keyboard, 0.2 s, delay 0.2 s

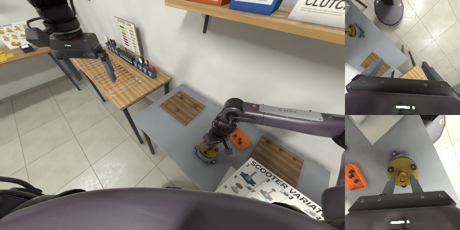R 210 600 249, 0 100 0, -97 0 -25, 40. L -258 228 334, 0 100 0, -100 0 5, 110. Base. Camera 758, 0 80 61, 100 0 0

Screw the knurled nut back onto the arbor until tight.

R> q24
